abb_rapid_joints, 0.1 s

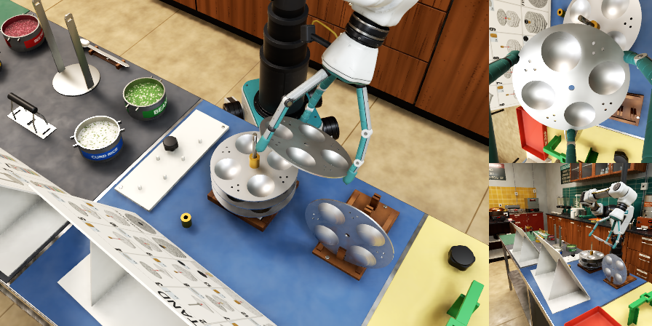R joints 117 25 -103 62 -100 101 114, 719 -239 213, 19 -44 -88, -8 88 -46, 161, tips 0 -86 200, 75 44 199, -75 45 200. Torso joints 286. Base. Camera 1222 -485 879, -59 17 -79, 28 96 0
MoveAbsJ [116.6,25.5,-102.8,62.4,-100.1,101.0,114.1], vmax, fine, tool0;
g_MoveTo 161.2;
Set_thumb [0.0,-86.1,199.6];
Set_index [74.8,44.4,199.3];
Set_middle [-75.5,45.1,199.8];
Set_torso [285.9];
Set_base [0.0,0.0,0.0];

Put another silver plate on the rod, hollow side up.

MoveAbsJ [115.8,33.2,-99.0,63.8,-93.3,102.1,114.4], vmax, fine, tool0;
g_MoveTo 146.3;
Set_thumb [0.0,-47.8,203.8];
Set_index [23.0,12.6,201.4];
Set_middle [-24.8,14.6,202.8];
